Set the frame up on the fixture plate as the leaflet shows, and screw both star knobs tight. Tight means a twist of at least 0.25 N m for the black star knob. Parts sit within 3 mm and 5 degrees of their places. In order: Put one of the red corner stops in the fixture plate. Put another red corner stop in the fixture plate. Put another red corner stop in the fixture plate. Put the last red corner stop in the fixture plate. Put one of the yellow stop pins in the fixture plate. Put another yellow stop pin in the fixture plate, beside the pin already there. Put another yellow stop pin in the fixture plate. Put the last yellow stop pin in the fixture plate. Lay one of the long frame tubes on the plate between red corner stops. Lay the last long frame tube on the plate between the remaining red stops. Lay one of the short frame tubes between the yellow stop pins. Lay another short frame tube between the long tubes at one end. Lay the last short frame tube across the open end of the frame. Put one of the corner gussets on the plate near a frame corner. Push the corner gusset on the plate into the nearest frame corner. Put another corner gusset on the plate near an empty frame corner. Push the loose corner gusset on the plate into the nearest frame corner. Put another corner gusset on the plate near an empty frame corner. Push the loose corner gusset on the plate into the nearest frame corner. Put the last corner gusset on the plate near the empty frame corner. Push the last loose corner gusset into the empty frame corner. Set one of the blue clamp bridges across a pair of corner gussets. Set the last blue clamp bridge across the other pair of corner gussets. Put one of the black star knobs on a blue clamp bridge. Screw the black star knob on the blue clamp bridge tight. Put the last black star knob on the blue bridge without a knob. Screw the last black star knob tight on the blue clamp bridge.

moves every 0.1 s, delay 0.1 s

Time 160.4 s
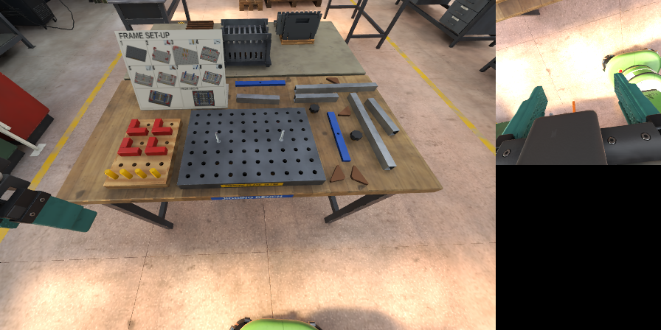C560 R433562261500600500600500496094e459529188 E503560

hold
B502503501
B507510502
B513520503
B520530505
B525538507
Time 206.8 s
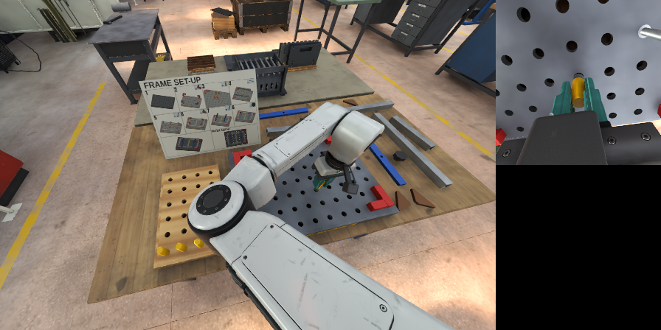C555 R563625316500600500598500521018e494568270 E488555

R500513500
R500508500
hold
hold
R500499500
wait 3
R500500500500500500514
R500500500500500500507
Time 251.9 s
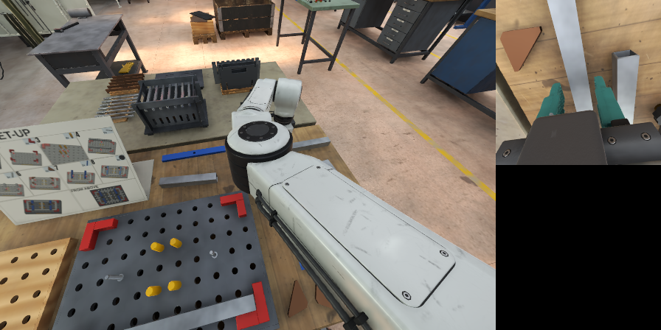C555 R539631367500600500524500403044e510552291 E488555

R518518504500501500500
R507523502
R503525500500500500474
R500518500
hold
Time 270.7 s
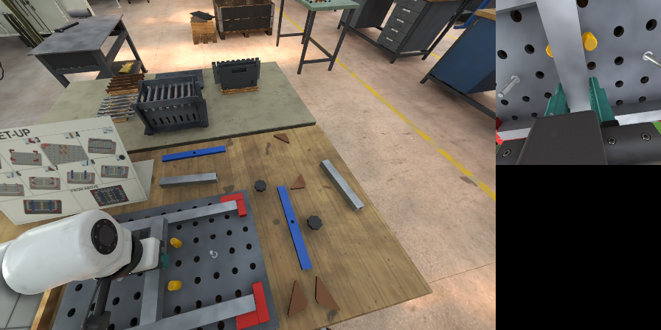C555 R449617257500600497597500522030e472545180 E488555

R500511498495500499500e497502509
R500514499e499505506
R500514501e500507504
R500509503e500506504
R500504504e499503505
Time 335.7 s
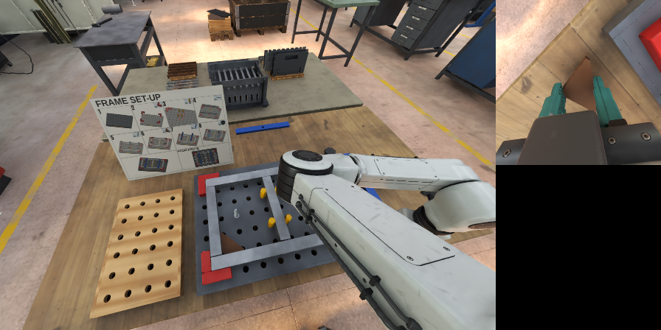C555 R610631281500600500404500526041e528570292 E488555

R460461515500472500500
R448475518500468501500
R442486520499465501500e444494470
R441492520500462500500e445496463
R442494518500461500500
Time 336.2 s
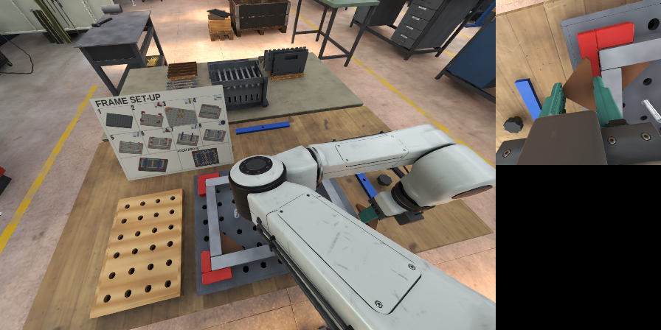C555 R584618290500600500406500467041e502566279 E488555

R444494517500461501500
R445494516500461501500
R446495515500461500500
R446495513500461500500e470489463
R447494513500461501500e472483467
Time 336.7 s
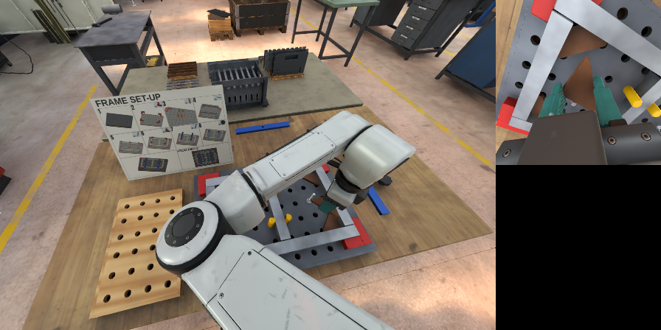C555 R555615298500600500451500413041e483564257 E488555

R446494512500462501500e478489466
R446494512500461500500e483497465
R444494511500461500500
R443494510500461500500
R441494509500462500500
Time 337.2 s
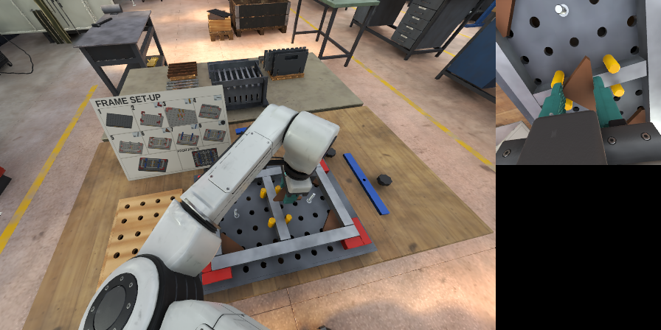C555 R522612304500600500528500404041e474562239 E488555

R438493509500463501500
R437493508500464501500
R439495507500467500500e494494483
R446505506500473500500
R457515504500479501500
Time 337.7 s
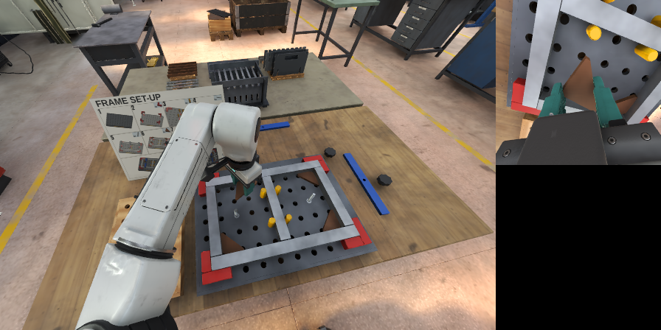C555 R493611307500600500574499433041e471561228 E488555

R475523502500485501500
R488524501500490501500
R497516501500495500500
R500505500
hold
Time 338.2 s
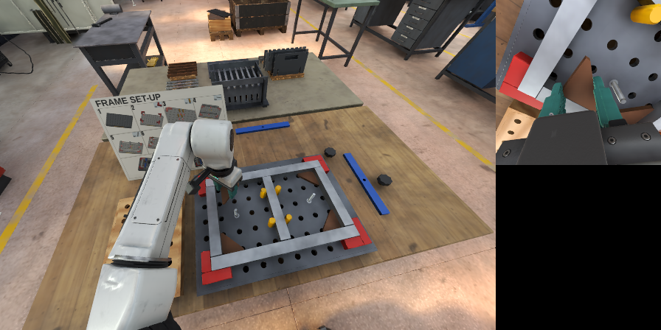C555 R486620308500600499585500447041e473566227 E488555

hold
R501509500
R501518500501501500500
R501522500
R501520500
R501517500
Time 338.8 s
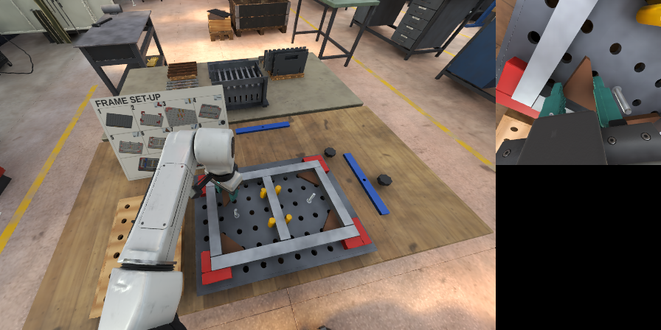C555 R486627308500600500584500446041e475570226 E488555

R500513500500500500515
R500506499500500500507
hold
R500500500
hold
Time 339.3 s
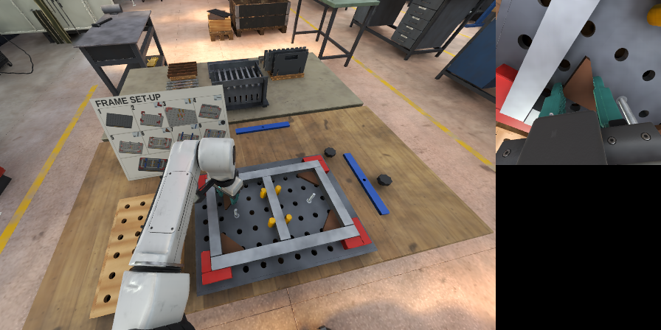C555 R486632308500600500584500446048e476572226 E488555

hold
R500498500e498496500
R500491500
R502484498
R513486492
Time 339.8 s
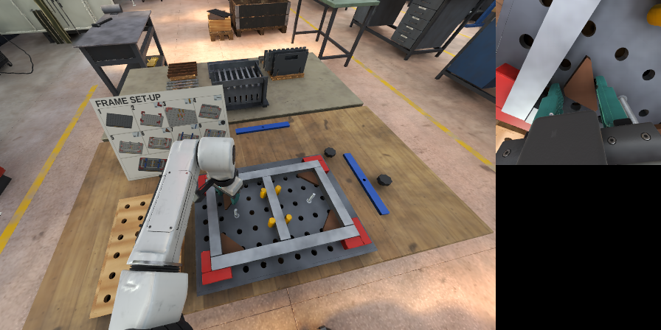C555 R486630308500600500584500446048e475570226 E488555

R524493485
R529500481
R526504482
R516510489
R505515497
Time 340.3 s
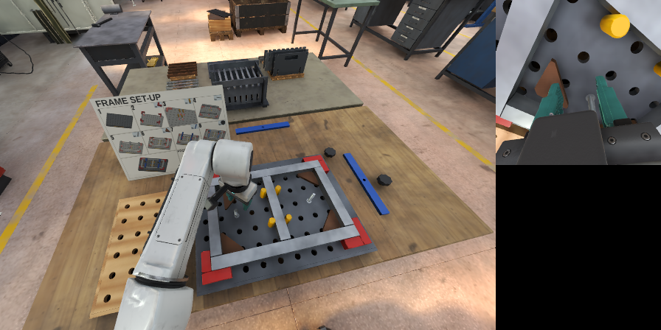C555 R498629300500600500584500446048e476574220 E488555

R495511503
R490504506
R487500509
R487499509
R489499507
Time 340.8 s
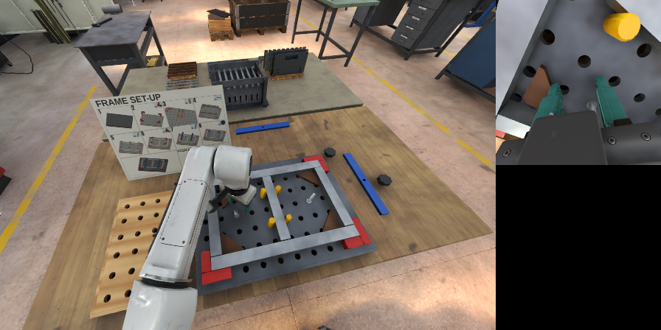C555 R494632303500600500584500446047e477574222 E488555

R492500505
hold
hold
R500499500
hold
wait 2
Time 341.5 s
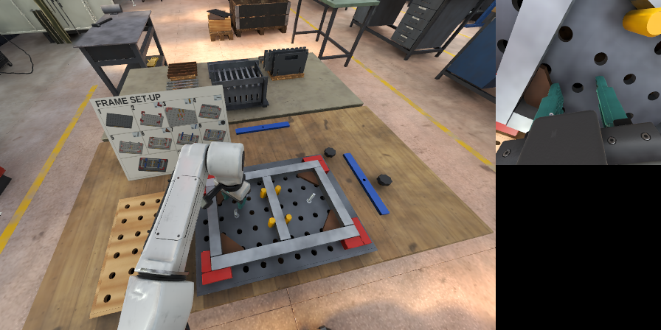C555 R492632305500600500584500446048e476573223 E488555

R501496499
R502491498500500500497e496493499
R502483498
R501477499
R501471500
R500468500
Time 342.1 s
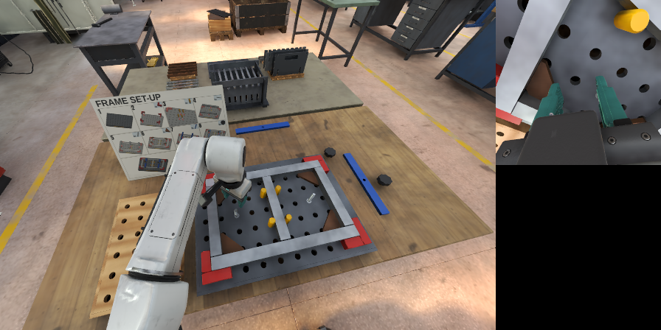C555 R492624304500600500584500446045e474568223 E488555

R500471500
R500478500
R501488500
hold
hold
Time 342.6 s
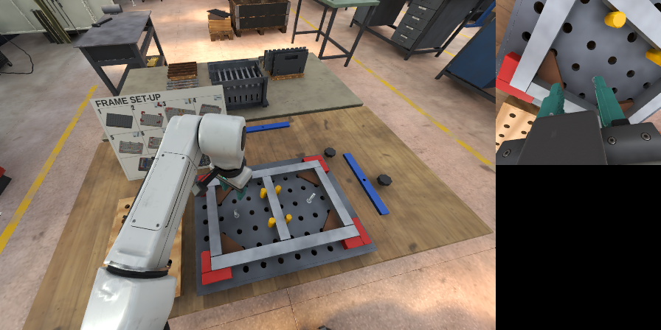C555 R492613304500600500584500446045e472564224 E488555

hold
B502499500
B507496500
B515492500
B522489500
B528486500
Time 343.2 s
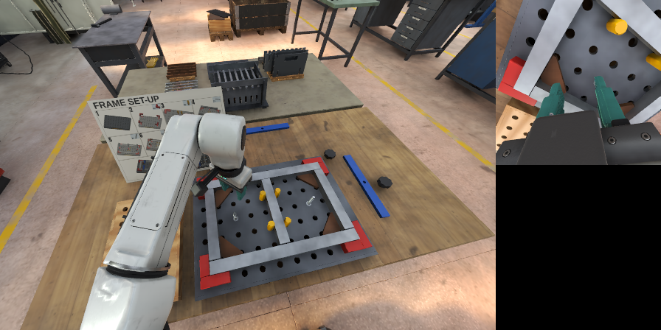C555 R492613304500600500584500446045e472564226 E488555

B532484500
R500500501 B534482500
B534482500
B532483500
B528485500
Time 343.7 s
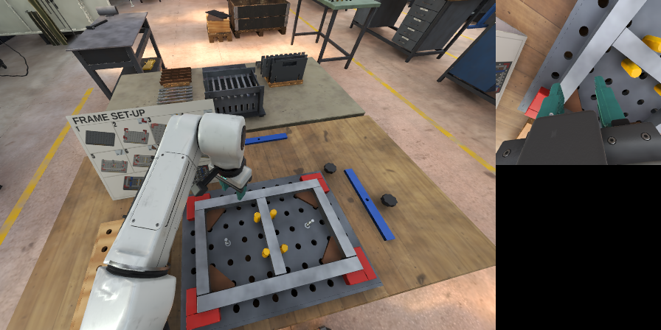C555 R492613304500600500584500446045e472564224 E488555

B522489500
B515492500
B508496500
hold
hold
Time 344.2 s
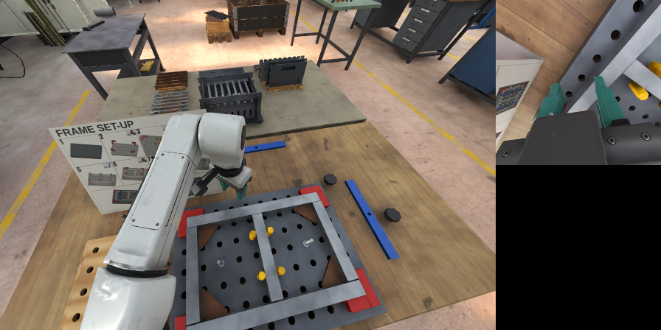C555 R492613304500600500584500446045e472564224 E488555

hold
R505502516500503500500
R510503533500507500500
R514505546500513500500
R515506552500516500500
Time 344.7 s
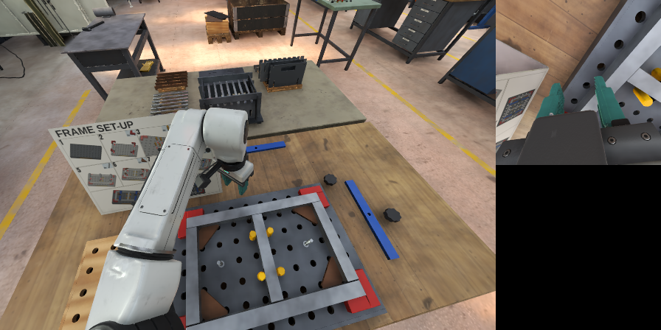C555 R495614313500600500580500440045e474563236 E488555

R517506555500519500500
R517506556501521500500e519488554
R516506556501522501500e522486552
R516506556501522501500e528489552
R517506556501522500500e533489551
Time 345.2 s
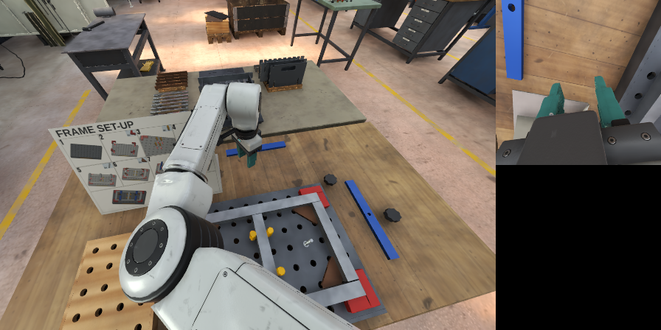C555 R503618342500600499553499415045e485558265 E488555

R517506555501521500500
R515506551501517500500
R513506544501513501500
R508510530501509501500
R504514516501505500500
